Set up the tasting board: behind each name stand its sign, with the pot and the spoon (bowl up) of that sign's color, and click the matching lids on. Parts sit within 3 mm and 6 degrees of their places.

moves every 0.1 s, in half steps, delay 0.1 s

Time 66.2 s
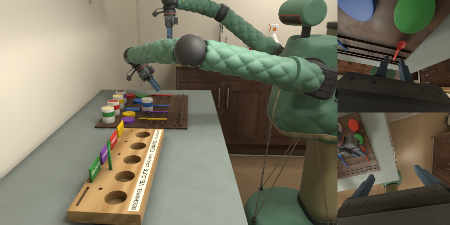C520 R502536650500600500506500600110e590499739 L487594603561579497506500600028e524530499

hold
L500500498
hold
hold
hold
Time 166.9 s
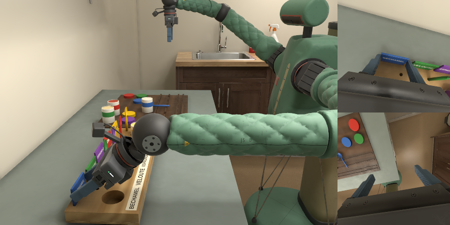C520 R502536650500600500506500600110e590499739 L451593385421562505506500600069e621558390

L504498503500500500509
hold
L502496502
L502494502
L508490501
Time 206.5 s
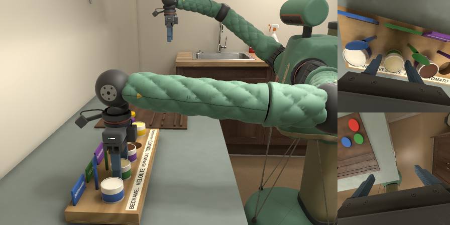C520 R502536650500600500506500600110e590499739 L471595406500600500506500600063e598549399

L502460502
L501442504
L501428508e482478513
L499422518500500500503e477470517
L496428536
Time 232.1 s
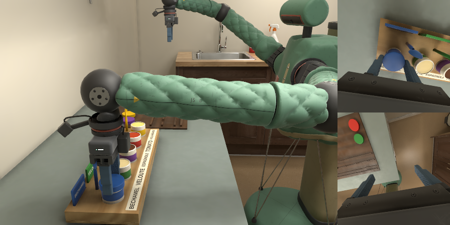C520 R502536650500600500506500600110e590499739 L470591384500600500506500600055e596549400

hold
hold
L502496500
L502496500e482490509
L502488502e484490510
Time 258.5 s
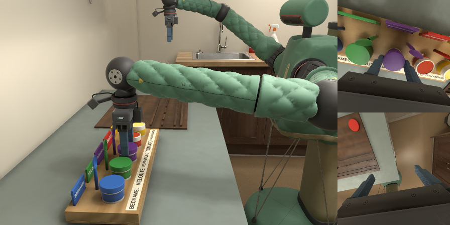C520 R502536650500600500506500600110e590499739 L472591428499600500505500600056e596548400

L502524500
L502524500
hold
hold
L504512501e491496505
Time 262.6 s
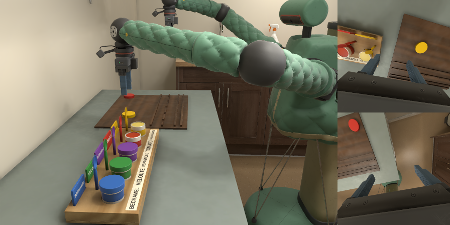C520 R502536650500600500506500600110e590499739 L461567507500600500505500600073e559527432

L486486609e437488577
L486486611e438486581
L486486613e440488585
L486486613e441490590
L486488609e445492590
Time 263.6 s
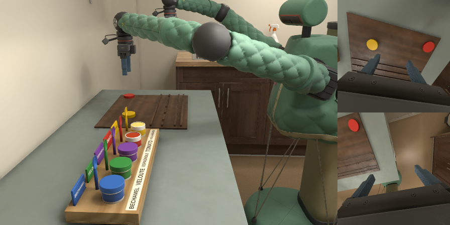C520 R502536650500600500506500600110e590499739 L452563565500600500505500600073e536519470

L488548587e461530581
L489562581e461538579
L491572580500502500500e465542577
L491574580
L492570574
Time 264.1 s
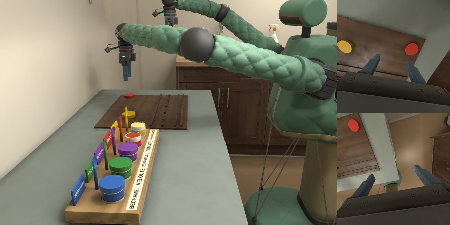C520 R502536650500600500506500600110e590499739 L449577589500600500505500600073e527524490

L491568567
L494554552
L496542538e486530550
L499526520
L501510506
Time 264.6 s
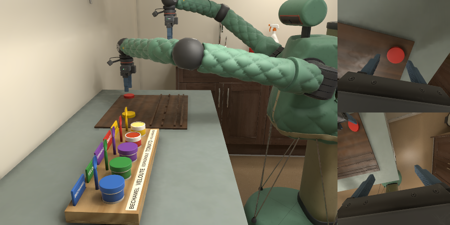C520 R502536650500600500506500600110e590499739 L446595607500600499506501600073e522533505

L502502500
L502498498
hold
hold
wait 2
L503498494
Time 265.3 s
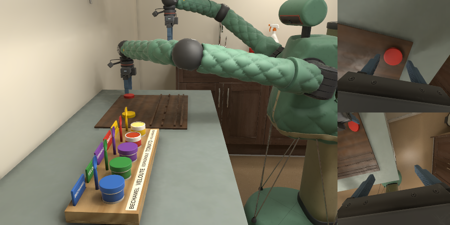C520 R502536650500600500506500600110e590499739 L446596607500600500506500600073e522533505

L503498492
hold
hold
hold
L502506498
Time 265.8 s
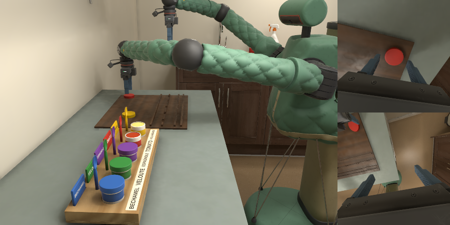C520 R502536650500600500506500600110e590499739 L446597607500600500506500600073e522533504

L500516498
L500522498
L502522498
L503520496
L503514496
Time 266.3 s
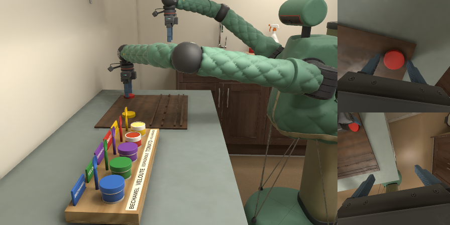C520 R502536650500600500506500600110e590499739 L446603607500600500506500600073e521537504

L502506498
hold
L502498498500500500460
L502498498500500500460
L502498498502500500460
L502496498502500500460
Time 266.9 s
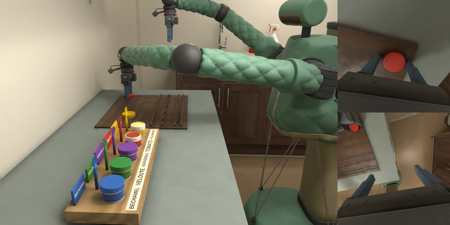C520 R502536650500600500506500600110e590499739 L446604607500600500506500600059e521538504

L503496496500500500490
L502496498500500500490
L502496498500500502490
L503492496
L504486490500500500500
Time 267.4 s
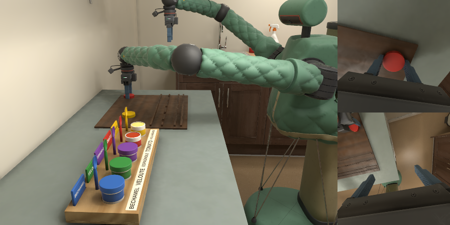C520 R502536650500600500506500600110e590499739 L446604606499600500506500600055e521537503

L510480477e501498496
L517474458e506492473
L523470433e510492449
L530470414e518492428
L536472403e521496418
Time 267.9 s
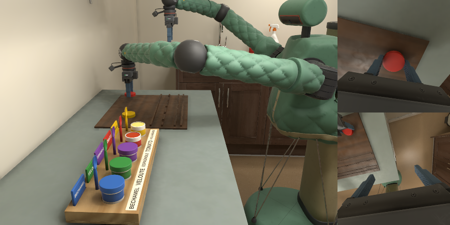C520 R502536650500600500506500600110e590499739 L451598593499600500506500600055e525533489

L537474397e526498415
L533474398e530500418
L529474395e533500418
L525472393e535500423
L519470394e536502429
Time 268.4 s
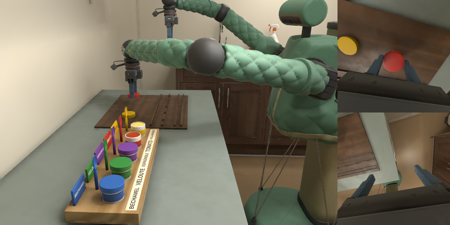C520 R502536650500600500506500600110e590499739 L459591565499600500506500600055e536530463

L516468391e538504429
L515470393e537506435
L516466389e541504436
L516468391e542506438
L514468391e541506444
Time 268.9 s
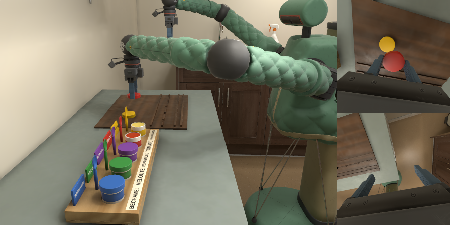C520 R502536650500600500506500600110e590499739 L463584538499600500506500600055e546529446

L515470395e541508448
L515468393e543510448
L515468395e542508452
L515468395e542508456
L515468393e541508460
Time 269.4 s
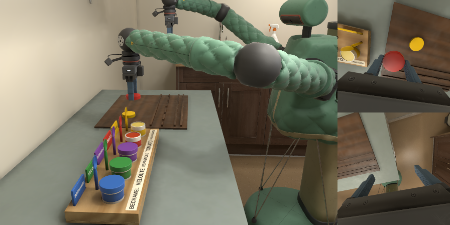C520 R502536650500600500506500600110e590499739 L466576509500600500506500600055e561530428

L515470395e541512462
L515468395e538510466
L513468395e535510469
L515468395e535510471
L515468395e535512473
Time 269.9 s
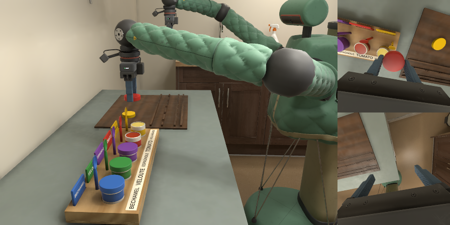C520 R502536650500600500506500600110e590499739 L470568479500600500506500600055e576532415

L515470397e532508477
L513480405e525510482
L513494417e523512483
L510524441
L506552461
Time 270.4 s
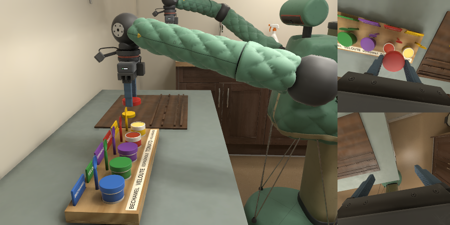C520 R502536650500600500506500600110e590499739 L473565453500600500506500600055e587535407

L505574481
L503582496
L502570502e494522499
L502548502e491510503
L504520503
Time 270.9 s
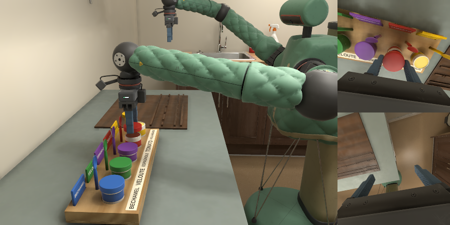C520 R502536650500600500506500600110e590499739 L473585449500600500506500600055e591543403

L504508503
hold
hold
hold
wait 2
L501496506
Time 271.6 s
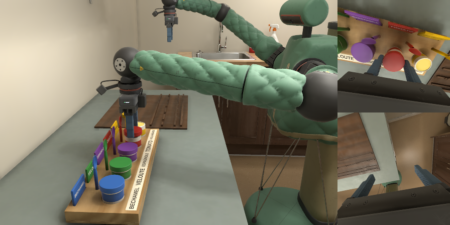C520 R502536650500600500506500600110e590499739 L473587449500600500506500600055e591544403

hold
L503496505
hold
hold
L502498502
L502502502
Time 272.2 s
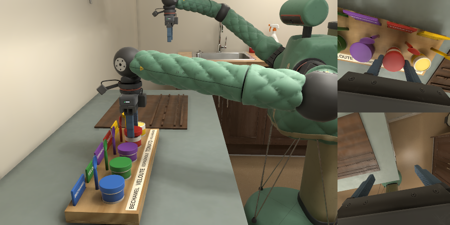C520 R502536650500600500506500600110e590499739 L473587450500600500506500600055e591544403

L502506502
L502508502
L502510500
L502514500
L502518502
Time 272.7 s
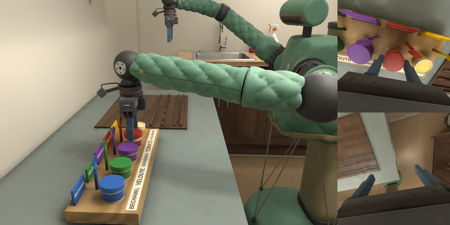C520 R502536650500600500506500600110e590499739 L473590450500600500506500600055e591545403

L502520502
L502524502
hold
hold
hold
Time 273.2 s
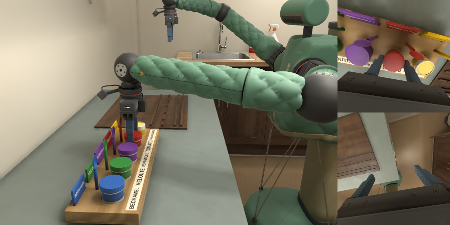C520 R502536650500600500506500600110e590499739 L473591450499600500506500600055e591545403

L504512501
L504502501
L504494503
L504488503
L504486503
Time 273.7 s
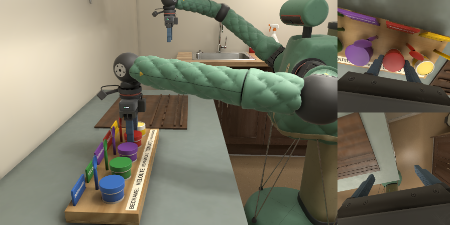C520 R501536649500600500506500600110e590499739 L473591450500600500506500600055e591545403

L504486503
hold
hold
L502494502
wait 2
L502500502
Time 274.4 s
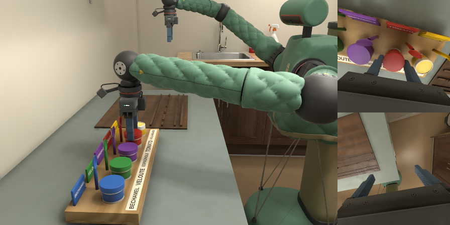C520 R502536650500600500506500600110e590499739 L473590450500600500506500600055e591545403

L502504502
hold
L504500501500500500514e487494508
hold
L502496502
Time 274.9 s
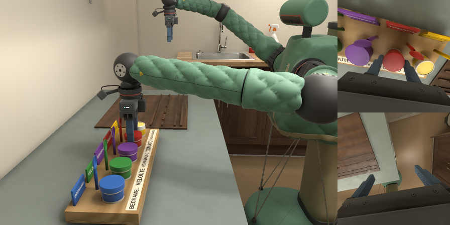C520 R502536650500600500506500600110e590499739 L473591450500600500506500600055e591545403

L502496502
hold
L502490500
L502480502
L501464508
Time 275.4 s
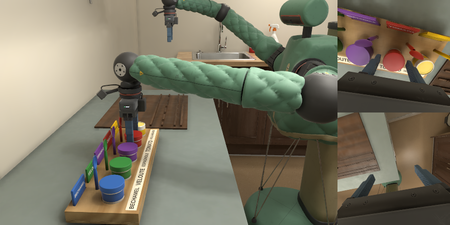C520 R502536650500600500506500600110e590499739 L473590450500600500506500600069e591545403

L501450516
L497442534
L492442551500500500503
L488448573e452468535
L486456589e447466540
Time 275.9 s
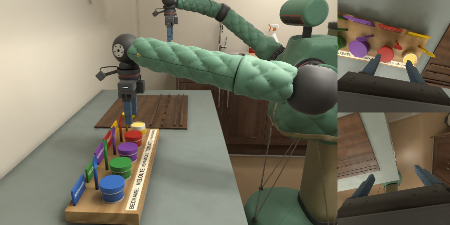C520 R502536650500600500506500600110e590499739 L471576461500600500506500600072e585539408

L484458597e442468545
L484462597e439472549
L484460599e439470553
L486464597e441474553
L487472595e440478555
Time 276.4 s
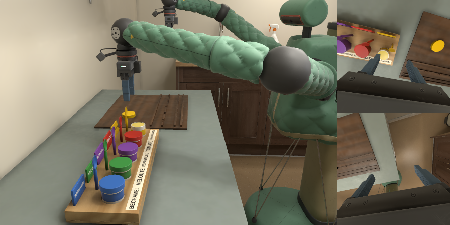C520 R502536650500600500506500600110e590499739 L466566487500600500506500600072e572530419

L485486593e442482555
L485506591
L486528585
L487550581
L488564577e450518545
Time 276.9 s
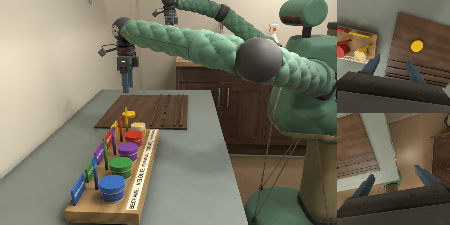C520 R502536650500600500506500600110e590499739 L462569509500600500506500600072e562527429

L488570575e450518547
L488568573e449518551
L489564569
L490560563
L492548547
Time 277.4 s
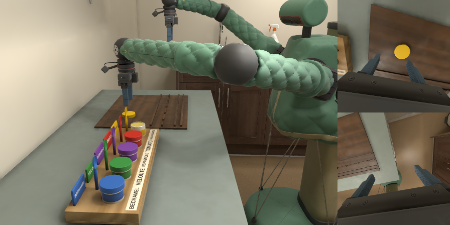C520 R502536650500600500506500600110e590499739 L458588529500600500506500600072e550531439

L497536530
L501520516
L501508506
L502500500
hold
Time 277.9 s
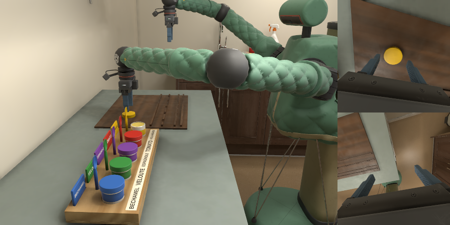C520 R502536650500600500506500600110e590499739 L457596535500600500506500600072e546535444

hold
L500498500
hold
L502508498
L502518498
L500524498e488512512
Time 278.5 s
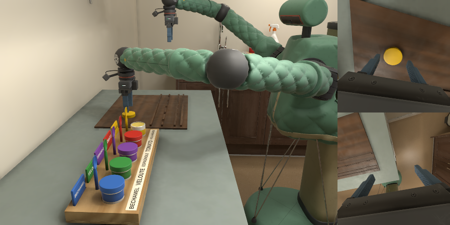C520 R502536650500600500506500600110e590499739 L457598535500600500506500600072e546536444

L500524498
L502518498
L502512500
L502506500
hold
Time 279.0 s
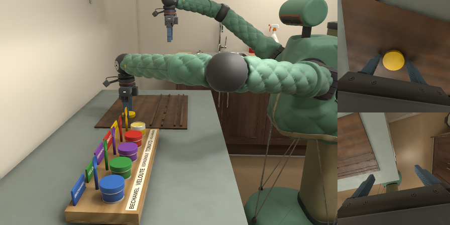C520 R502536650500600500506500600110e590499739 L456604535500600500506500600072e545538444

hold
L502496500500500500460
L502496500500500500460
L502498500500500500460
L502498500500500500460
L502498498500500500490
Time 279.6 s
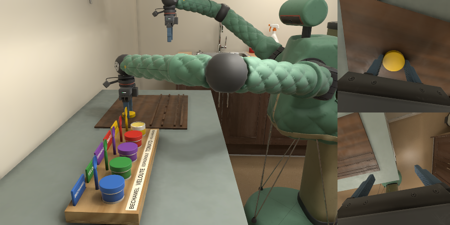C520 R502536650500600500506500600110e590499739 L457604535500600500506500600056e545538444

L502498498500500500490
L502494498500500500490
L504488501
L511476498
L521462493
L530448478
L535440459e527482472
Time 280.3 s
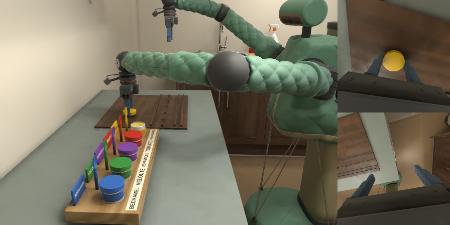C520 R502536650500600500506500600110e590499739 L459598533500600500506500600056e548536441

L535438437e537482461
L529442420e542490456
L523446408e544498454
L520448404e544500456
L520448404e543502458
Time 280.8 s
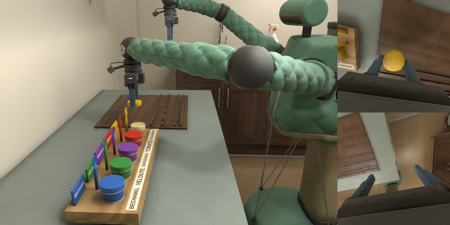C520 R502536650500600500506500600110e590499739 L467583513500600500506500600056e562532426

L520446402e543498462
L520444404
L520444404
L519454410
L518466416e534502475
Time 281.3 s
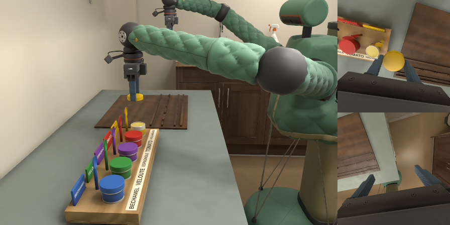C520 R502536650500600500506500600110e590499739 L471570489500600500506500600056e574532416

L515490430
L512520451
L506552473
L504574488
L502574498
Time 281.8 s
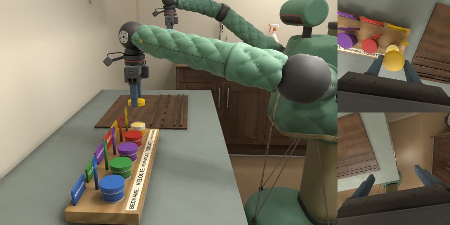C520 R502536650500600500506500600110e590499739 L474575472500600500506500600056e583538409

L502560502e492518501
L504534503e491504505
L504514503e491504505
hold
hold
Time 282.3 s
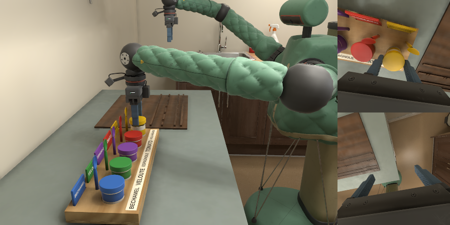C520 R502536650500600500506500600110e590499739 L474587472500600500506500600056e584541408

hold
L502500500
L502502500
L502504502
L502506502
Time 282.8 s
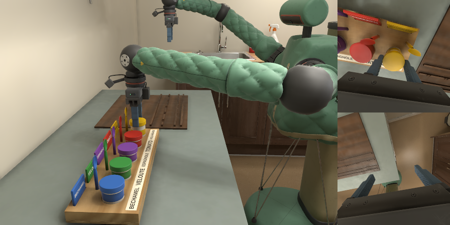C520 R502536650500600500506500600110e590499739 L474588472500600500506500600056e584541408

L502512502
L502516502
L502518502
L502520500
L502522500
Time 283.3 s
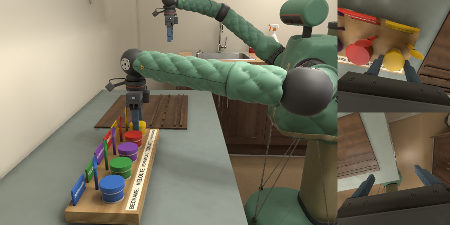C520 R502536650500600500506500600110e590499739 L474591472499600500506500600056e584542407

L502524500500500500500
hold
hold
L502514500
L502502500
L502494500
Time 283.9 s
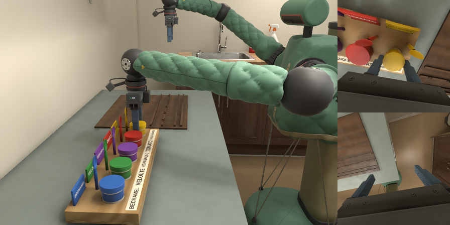C520 R502536650500600500506500600110e590499739 L474591472499600500506500600056e584543407

L502488502
L504486503
hold
hold
hold
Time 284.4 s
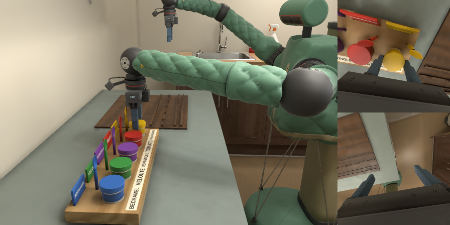C520 R502536650500600500506500600110e590499739 L474589472500600500506500600056e584542407

hold
L502500502
L502502502
L502502502
L504500501500500500514
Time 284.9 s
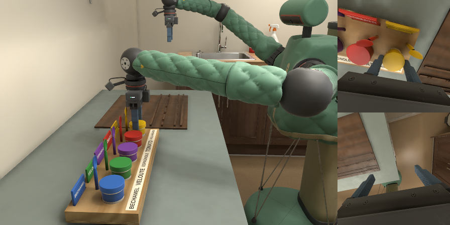C520 R502536650500600500506500600110e590499739 L474590472500600500506500600056e584542407

hold
hold
hold
L502496502
L502490502e486492510
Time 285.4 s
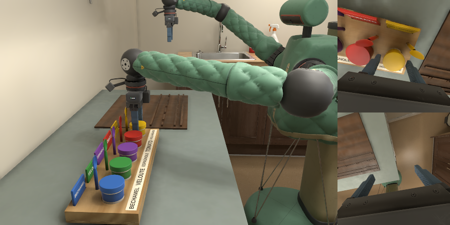C520 R502536650500600500506500600110e590499739 L474591472500600500506500600070e584543407

L502480502e488486510
L498460502499500504500
L494442501499500506500
L486424500501500506500
L474412498500500510460
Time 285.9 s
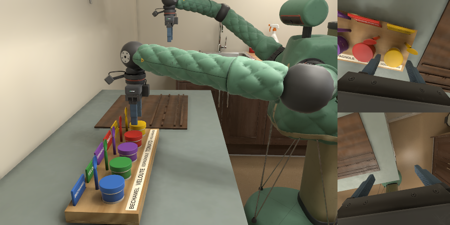C520 R502536650500600500506500600110e590499739 L473581472497600500506500600070e583539408

L466410497500500512460e476468522
L460418498500500512460
L457444501500498512462
L455478501500498512500
L453522501500500512500
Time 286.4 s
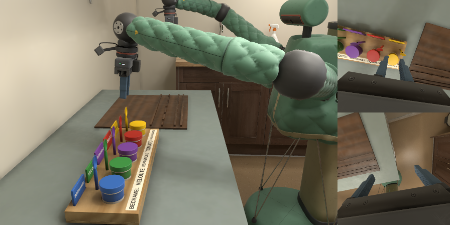C520 R502536650500600500506500600110e590499739 L463563471488599501505500600022e580533412

L455556501500500514500e478518511
L459572502500500514500e481524507
L465574502500500512500e481526507
L475562504501500508500
L483544503501500506500
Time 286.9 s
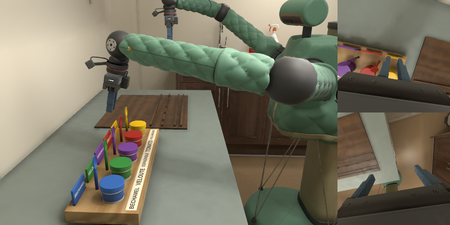C520 R502536650500600500506500600110e590499739 L450580471476597501505500600020e576539413

L491524503
L500510502
L502500502
hold
hold
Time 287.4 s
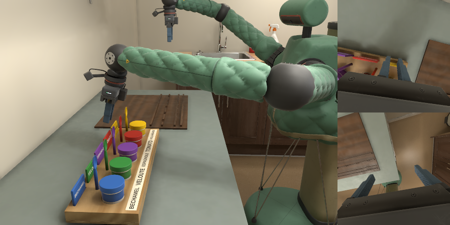C520 R502536650500600500506500600110e590499739 L448585471474597501505500600020e576540413

L502504502
L502514500
L502516500
L504512503
L504506503
L504502503
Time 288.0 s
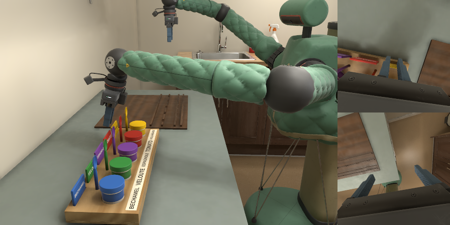C520 R502536650500600500506500600110e590499739 L448589471474597501505500600020e576542413

L506498503
L508496501
L510496502
L510496502
L510496502
